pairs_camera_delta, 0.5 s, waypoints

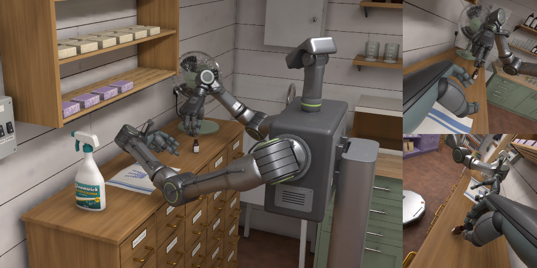R -30 -7 2200, -2 95 32, -49 27 -83, 18, tips 18 38 148, 28 72 149, 7 74 149, -12 51 67, -26 50 61. L -108 61 2047, 80 50 33, 11 41 -90, 50, tips 18 -22 148, 28 -89 149, 7 -90 149, -12 -48 79, -26 -47 71. Camera 814, 2 -94 -33

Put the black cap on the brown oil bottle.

R: position x=+8 y=+10 z=+0 rotation rx=+0.0 ry=+0.1 rz=+0.0 grip=-15 thumb thumb_x=+1 thumb_y=+18 thumb_z=-6 index index_x=-1 index_y=-9 index_z=-3 middle middle_x=+0 middle_y=-9 middle_z=-4 ring ring_x=+0 ring_y=+0 ring_z=+0 little little_x=+1 little_y=-1 little_z=+0 | L: position x=+0 y=+0 z=+0 grip=+1 thumb thumb_x=+0 thumb_y=+0 thumb_z=+0 index index_x=+0 index_y=+0 index_z=+0 middle middle_x=+0 middle_y=+0 middle_z=+0 ring ring_x=+0 ring_y=-1 ring_z=+0 little little_x=+0 little_y=+0 little_z=+1
